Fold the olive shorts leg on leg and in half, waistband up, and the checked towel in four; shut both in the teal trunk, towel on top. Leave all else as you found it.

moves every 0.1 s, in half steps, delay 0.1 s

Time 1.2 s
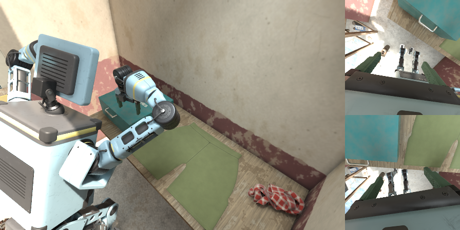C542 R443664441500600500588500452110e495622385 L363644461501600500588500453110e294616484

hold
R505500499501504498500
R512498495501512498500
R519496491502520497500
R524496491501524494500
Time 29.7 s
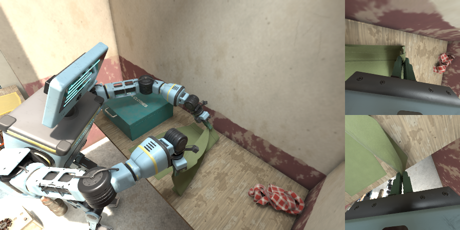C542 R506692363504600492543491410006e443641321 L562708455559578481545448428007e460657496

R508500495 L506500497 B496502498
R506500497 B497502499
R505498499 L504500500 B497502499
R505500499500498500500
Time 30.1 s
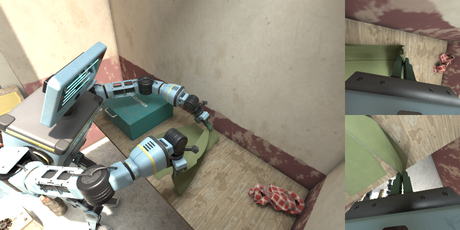C542 R506692362504600492543491410006e441641323 L562707455559578481545448428007e460658495

L503500499 B498501499
hold
hold
hold
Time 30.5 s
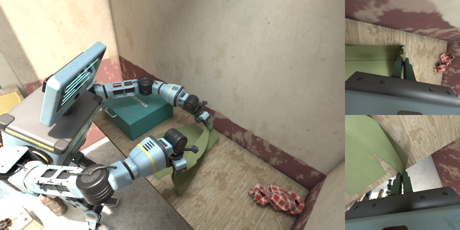C542 R506692362504600492543491410006e440641323 L562707455559578481545448428007e459658495

hold
hold
hold
hold
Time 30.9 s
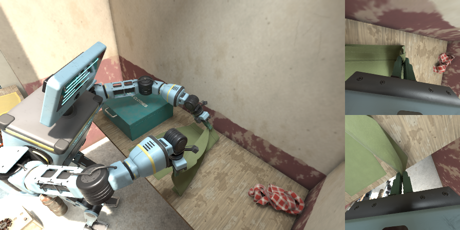C542 R506692362504600492543491410006e440641323 L562708455559578481545448428007e459658495

hold
R500500500
hold
hold
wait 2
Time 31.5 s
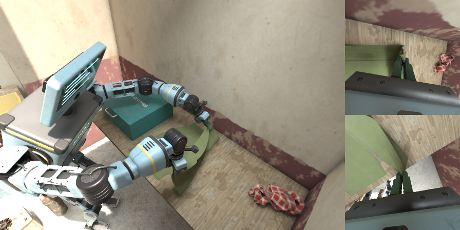C542 R506692362504600492543491410006e440641323 L562707455559578481545448428007e459658495

Re504512500
Re505522499
R499494502
R492472509498496499500 L498494499502500501500
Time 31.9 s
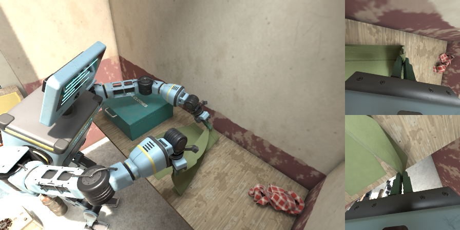C542 R506692363504600492543491410006e441643323 L562707455559578481545448428007e459658495

R484448519499494497500 L498484499
R480442523499494497500 L498484499
R477446523499492497500 L497488501
R477456528498492496500 L499490502
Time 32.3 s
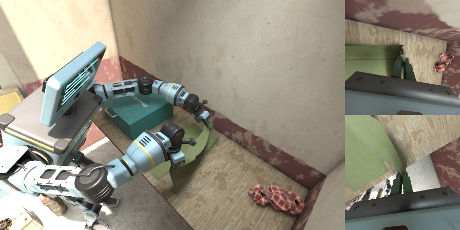C542 R503683366505599491546490412006e440639323 L562705455559579481546449427007e459657495

R474466529498492496500 L499492502
R473476530498492496500 L499494502
R471484529498492496500 L496496502
R468494535498492496500 L495498504
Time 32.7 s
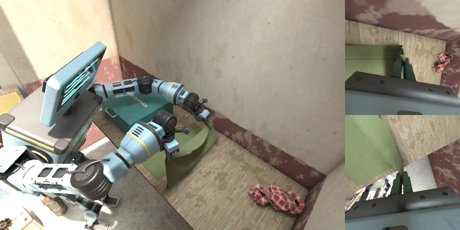C542 R498675372509599490551487415006e439635324 L562704455559579481546449427007e459656495

R464502537499490495500 L496500507
R459506541497490494500 L494502510
R457510545497490494500 L491502511
R456512546497492494500 L488502512499500502500
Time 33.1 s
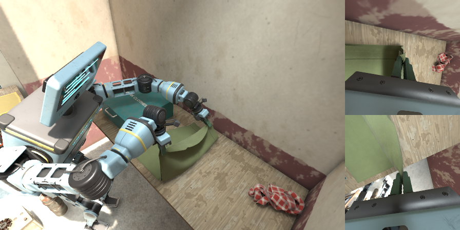C542 R490675380514598489556483419006e438633323 L561704456559579481546449427007e458656498

R455514545498492492500 L487502513
R456514544498492492500 L487502513
R458516543498492492500 L487504513499500502500
R460520539496494491500 L489506514
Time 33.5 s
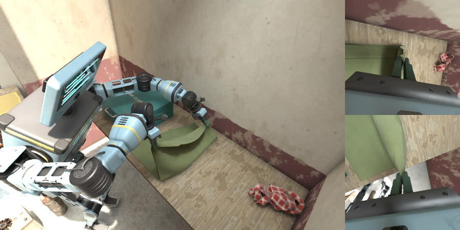C542 R480678389521597488560478423006e438633325 L558704459558579481546449428007e457656502

R460524539496494491500 L489508514
R463528539498494492500e503496523 L487510513497500501500
R464534537498496492500 L486514515
R464538537497498489500 L486516515498502503500
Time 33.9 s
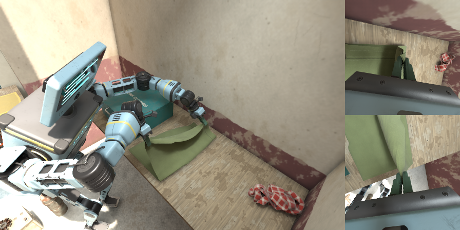C542 R472683397528595488562472426006e439632330 L556705462558579480546449428007e455656506

R465542535497498489500 L486518515
R467542532496498491500 L487518513499500502500
R468546530496500491500 L486520515
R468550530497500489500 L486522515496500502500
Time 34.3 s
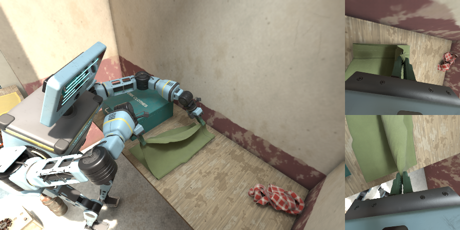C542 R463692406536592486561465429006e440634337 L552710465556580479547448428007e452658509

R468556530498502487500 L485526517e491502515
R471562529496502486500 L485528517498500503500e492504514
R472566528496502486500 L486530515498500503500
R475564522497502489500e506542545 L486532515
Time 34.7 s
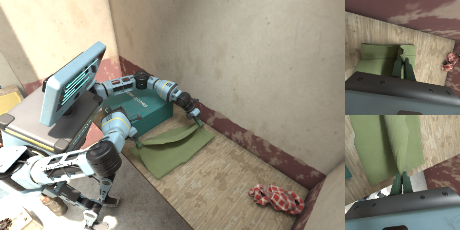C542 R457703411544588484557459429005e442638347 L550714468555580477548448429007e450659513

R480560518498502492500e507562535 L490526513497500501500e495506509
R483554513498502496500e507570523 L492524509e493508508
R487548511497502498500e504562516 L493520508
R490544508e502550513 L494520506
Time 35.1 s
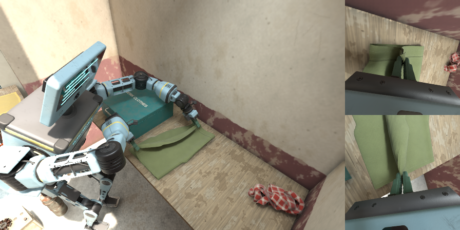C542 R452718416550584481552453429005e443650355 L547721471554581476548447430007e449661515

R494536506e500542507 L495514504
R496520502e500526500 L497508501
hold
R500500500501500498500 L500500500
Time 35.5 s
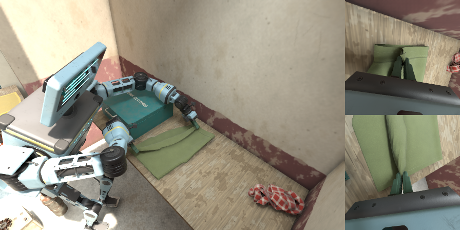C542 R450725418550584480551452429005e443659357 L546724472554581476549447430007e448663516

hold
hold
hold
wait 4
R498506499 L500502500502498501500
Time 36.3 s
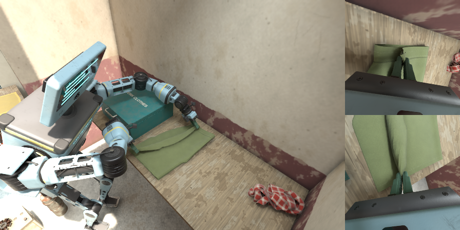C542 R450725418551584480551452429005e443659357 L546724472554581476549447430007e448663516

R498512499503498499500 L500506500505498503500
R498514499504498500500 L501506498506498506500
R500510500505498503515 L500506500504498505513
R499506502506498506500 L499504502506498506500
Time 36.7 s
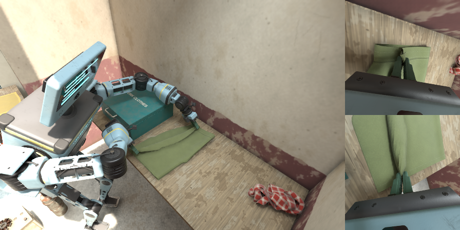C542 R450728417551584482552454428005e443660356 L546725472552583479551451429007e449663514

R499504502506498506500 L499504502508498507500
R499502502506498506500 L499502502508498507500
R496502502508498507500 L497502505509496508500
R494502506509496508500 L493500508510496511500
